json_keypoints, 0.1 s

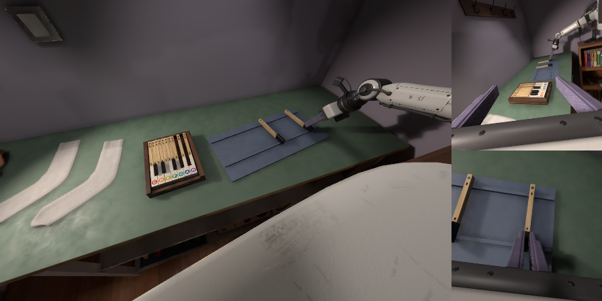R 448 -627 49, 50 0 -87, 0 -100 0, 10. L 420 336 261, 30 -95 -12, -95 -28 -13, 128. Base. Head -27 50. Camera 139 -35 503, 57 -29 -77, -45 -89 0
{"right": {"points": [388.4, -627.0, 153.1, 448.0, -612.0, 48.9, 447.9, -642.0, 48.8]}, "left": {"points": [384.4, 449.6, 275.6, 349.8, 315.2, 251.1, 490.4, 356.9, 270.9]}, "base": [0.0, 0.0, 0.000], "head": [-0.471, 0.873]}

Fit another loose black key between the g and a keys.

{"right": {"points": [388.3, -626.9, 160.0, 448.0, -617.0, 55.9, 447.9, -637.0, 55.8]}, "head": [-0.470, 0.873]}
